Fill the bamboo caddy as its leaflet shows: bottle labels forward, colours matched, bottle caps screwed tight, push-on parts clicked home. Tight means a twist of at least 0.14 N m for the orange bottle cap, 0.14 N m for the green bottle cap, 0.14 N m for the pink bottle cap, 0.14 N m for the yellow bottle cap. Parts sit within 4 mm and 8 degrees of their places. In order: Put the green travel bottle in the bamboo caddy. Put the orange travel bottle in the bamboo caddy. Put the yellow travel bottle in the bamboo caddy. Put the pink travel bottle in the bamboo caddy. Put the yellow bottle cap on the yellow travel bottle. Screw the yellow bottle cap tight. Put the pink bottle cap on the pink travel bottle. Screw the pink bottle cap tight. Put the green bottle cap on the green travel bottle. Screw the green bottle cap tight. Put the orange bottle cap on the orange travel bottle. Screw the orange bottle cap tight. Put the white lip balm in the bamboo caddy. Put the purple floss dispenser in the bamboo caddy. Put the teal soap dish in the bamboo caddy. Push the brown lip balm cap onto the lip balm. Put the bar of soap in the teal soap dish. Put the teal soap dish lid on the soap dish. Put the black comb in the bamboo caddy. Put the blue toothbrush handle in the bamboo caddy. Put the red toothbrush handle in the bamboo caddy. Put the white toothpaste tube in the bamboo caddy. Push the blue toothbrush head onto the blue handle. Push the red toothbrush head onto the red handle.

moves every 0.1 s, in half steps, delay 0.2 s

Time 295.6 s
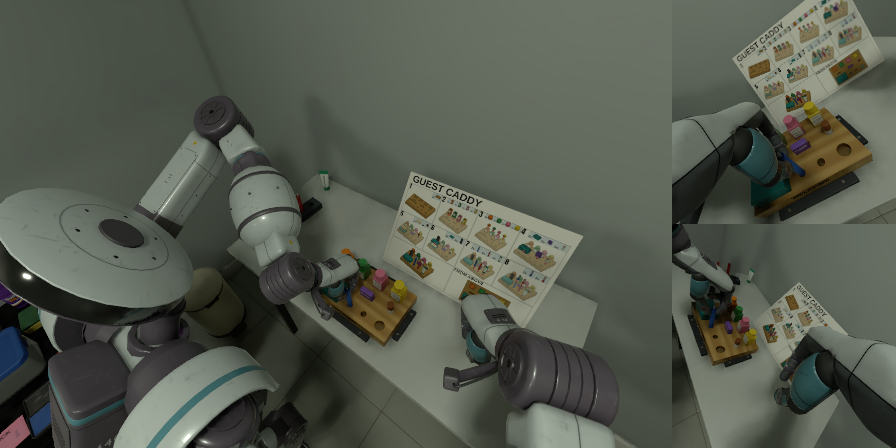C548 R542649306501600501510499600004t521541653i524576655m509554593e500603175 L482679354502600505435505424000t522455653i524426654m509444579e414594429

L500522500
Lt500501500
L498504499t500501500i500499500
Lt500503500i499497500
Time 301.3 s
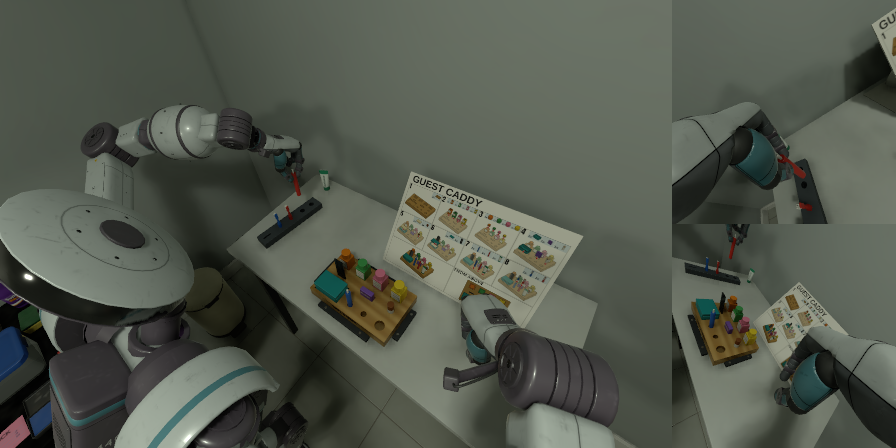C548 R542649306501600500510500600004t521541653i524576655m509554593e500603175 L446644441500600500436500424000t521458653i524428655m509446583e319607448

L559492378e607454506
L561502375t502487497m500498498e615450500
L561500375e621446491
L560500374e625448485
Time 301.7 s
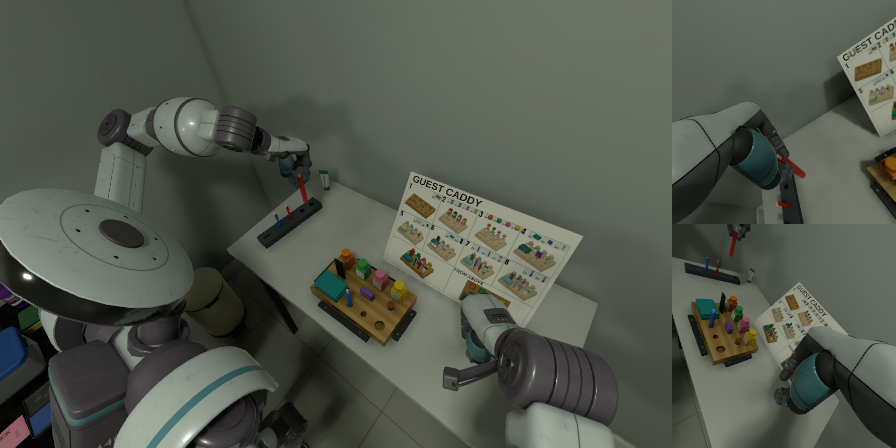C548 R542650306501600500510500600004t521541653i524576655m509554593e500603175 L455639422500600501436500424000t521458653i524428655m509446580e333600450

L560500374e628450477
L560500374e631452469
L560500377e633454459
L560500377e630454449
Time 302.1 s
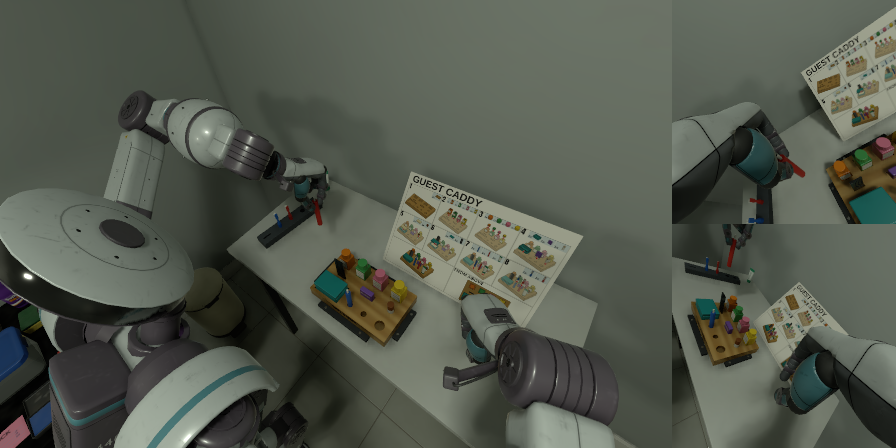C548 R542650306501600500510500600004t521541653i524576655m509554593e500603175 L469639393499600501436500423001t521458653i524428655m509444578e366587445

L557506377e629460439
L554520387e620476443
L546544401e611494449
L536578423e598516462
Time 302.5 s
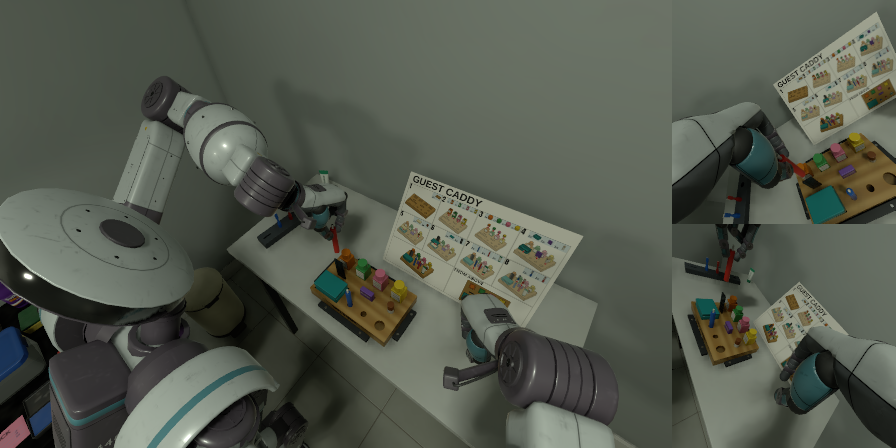C548 R542650306501600500510500600004t521541653i524576655m509554593e500603175 L481640368499600501436500423001t521458653i524428655m509444578e392579433

L529606442e588536472
L522622452e582550478
L522618457e577554479
L516590465e558542481
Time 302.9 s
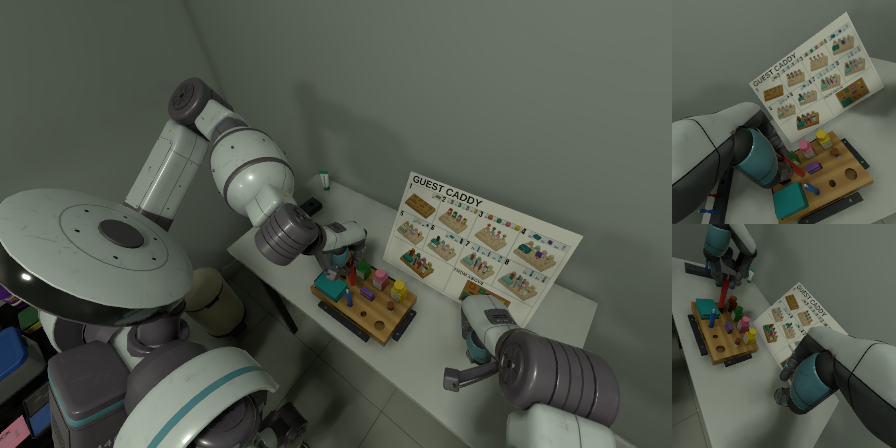C548 R542650306501600500510500600004t521541653i524576655m509554593e500603175 L488657353499600501436500423001t521458653i524428655m509444578e412585426

L511560476e539528485
L502528489
L499510497
hold
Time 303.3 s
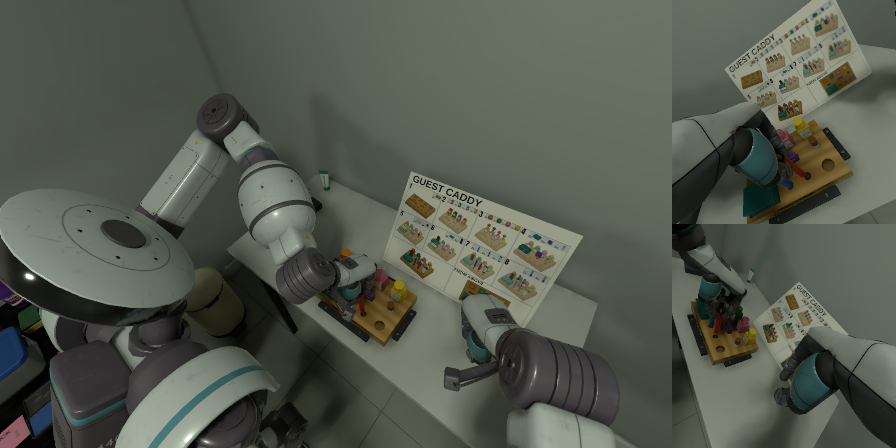C548 R542650306501600500510499600004t521541653i524576655m509554593e500603175 L492674346499600501436500423001t521458653i524428655m509444578e421591423

Lt503488496
hold
L500502500
L499506497501500498500
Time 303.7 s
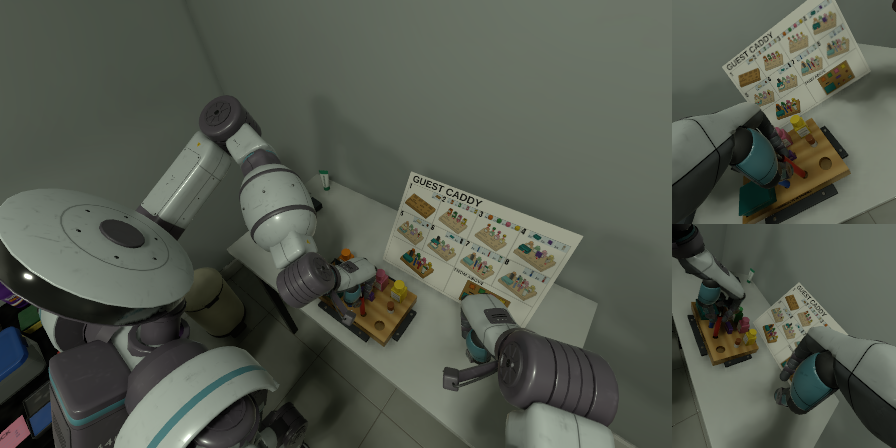C548 R542650306501600501510499600004t521541653i524576655m509554593e500603175 L491675346500600501436500424001t522458653i524428655m509444578e421591423

L499512497
L498514499501500498500
L500512500
L500512500
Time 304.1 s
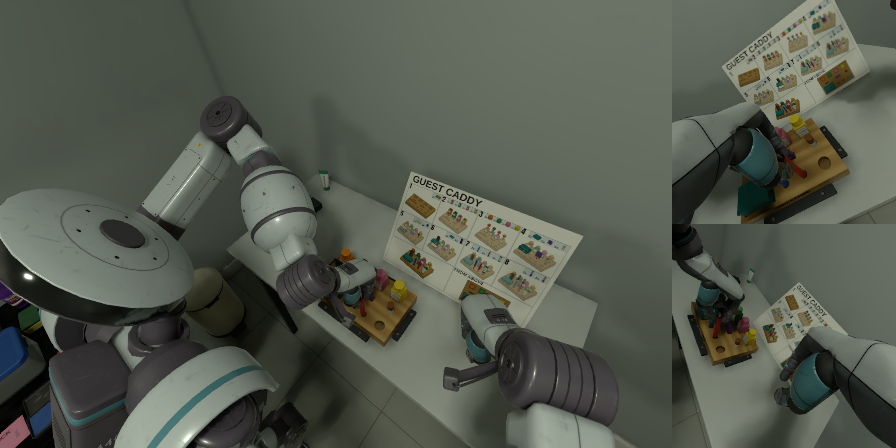C548 R542649306501600501510499600004t521541653i524576655m509554593e500603175 L491676346500600501436501424001t522458653i524428655m509444578e422592423

hold
hold
hold
L500512500t502491497i502509497
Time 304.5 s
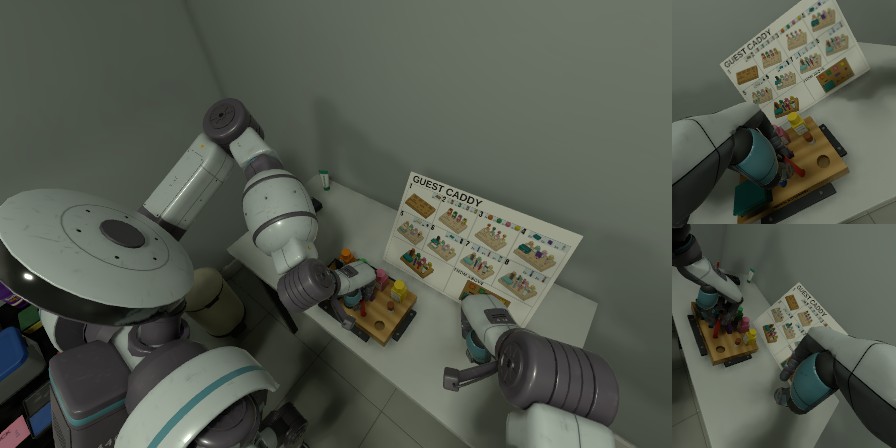C548 R542650306501600501510499600004t521541653i524576655m509554593e500603175 L491678346501600502436502424001t522458653i524428655m509444578e422593423

L500524500t501497499i501503499
L500528500t500501500i499500500
L502522501i499499500
L500512500
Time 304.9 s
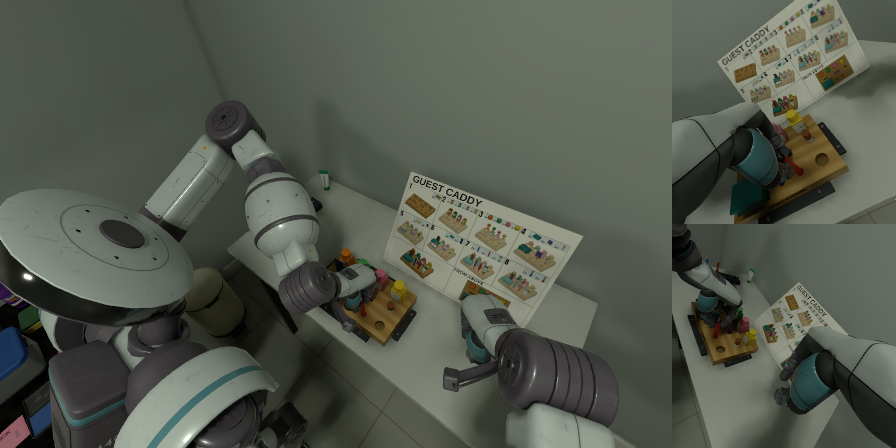C548 R542650306501600501510499600004t521541653i524576655m509554593e500603175 L491681346501600502436502424002t522459653i525427655m509444578e423595423

Lt500501500i500499500
Lt500503500i500497500
L500496500t500506500i499493500m500502503
L500474500m500500505e492482497
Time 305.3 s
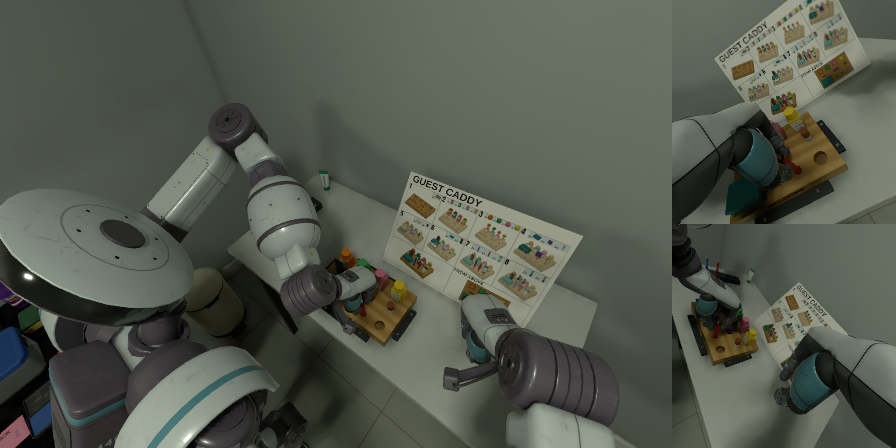C548 R542649306501600501510499600004t521541653i524576655m509554593e500603175 L491683346501600502436502424005t522461653i524425655m509444578e424596423

L500452500t500502500m500501510e484468499
L500438500e478462500
L500442500m500499505
L500464500m500500503
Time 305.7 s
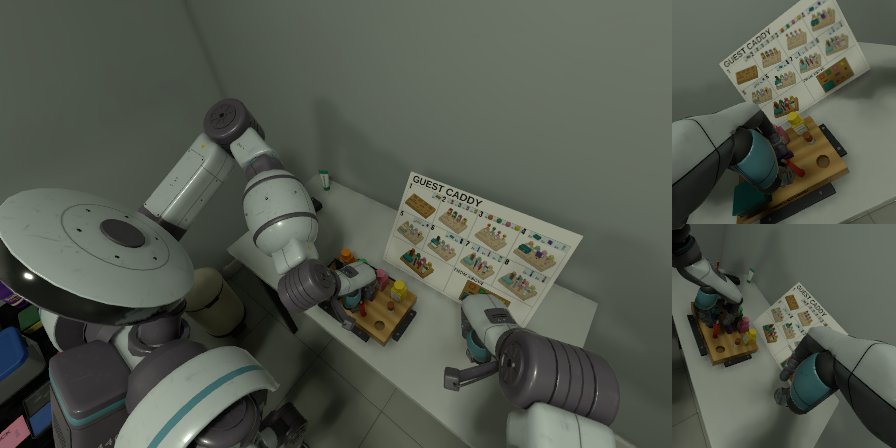C548 R542649306501600501510499600004t521541653i524576655m509554593e500603175 L491675346501600502436502424012t522465653i523419655m509446588e421591423

Lm499500503
L502500501
Lm500500502
hold
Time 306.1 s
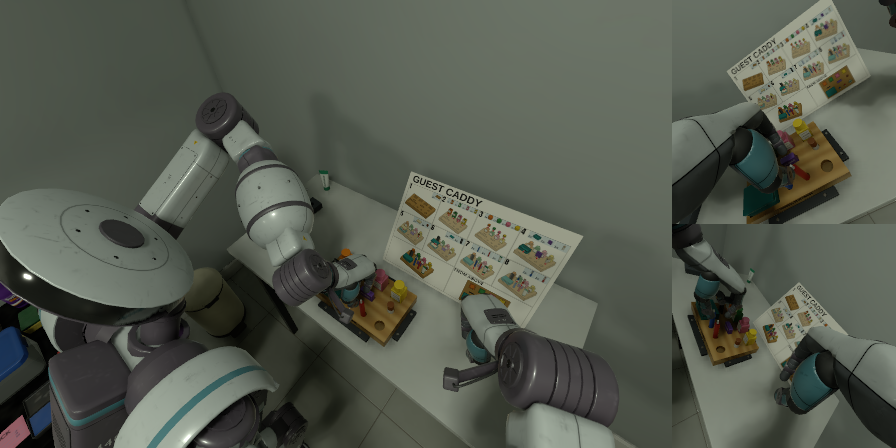C548 R542650306501600501510499600004t521541653i524576655m509554593e500603175 L491671346501600502436502424012t522465653i523419655m508446591e420589423

Lt499505502i500493502m500500506
Lt499520503i502477503m499498524
Lt500534502i506468502m497473550
Lt501537498i506462496m499438553
Lt501529495i508474495m502436533
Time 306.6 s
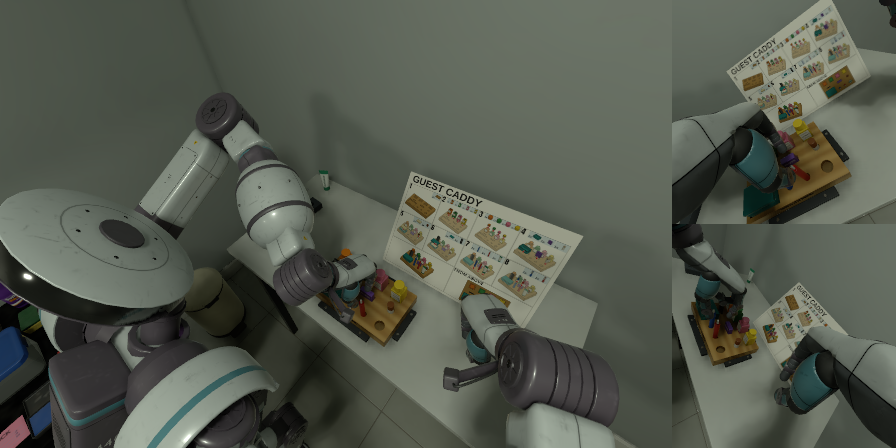C548 R542650306501600501510499600004t521541653i524576655m509554593e500603175 L491671346501600502436502424033t521477656i524403658m508446610e420589423

Lt500517496m503455510
Lm502478500
hold
Li501500500
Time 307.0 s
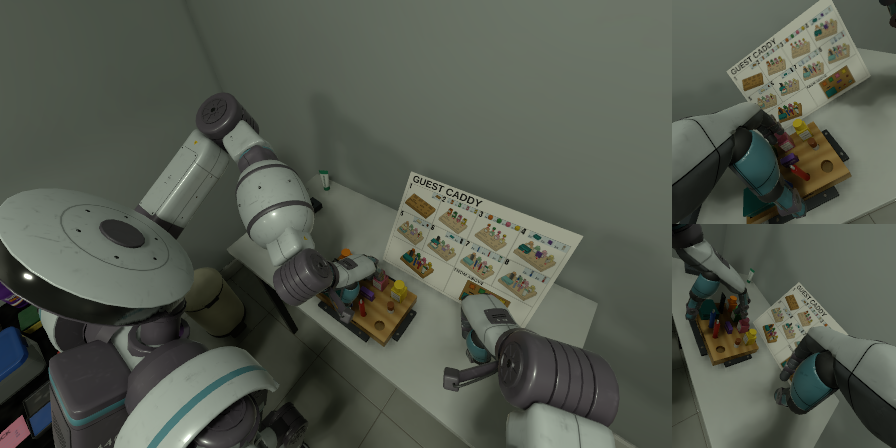C548 R542650306501600501510499600004t521541653i524576655m509554593e500603175 L491671346501600502436502424118t521512652i533371653m509377655e420589423

hold
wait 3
L499500502t500497501i500501501m500501500
L497500512t500491501i500508501m500504500
L495498526500498500500t500488501i500512501m500508500
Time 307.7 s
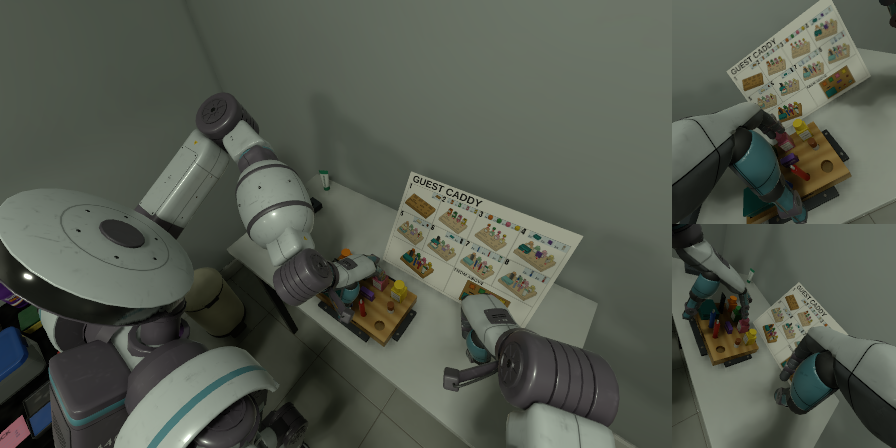C548 R542650306501600501510499600004t521541653i524576655m509554593e500603175 L491671346501600502436502424119t521513652i534370653m509370654e420589423

L490496551500496500500t500487501i500512500m500510500
L486494572500494500500t500489500i500510500m500510500e442500541
L482494584500492500500t500489500i500510500m500510500e430500547
L482492589500492500500t500489500i500510500m500511500e426504547
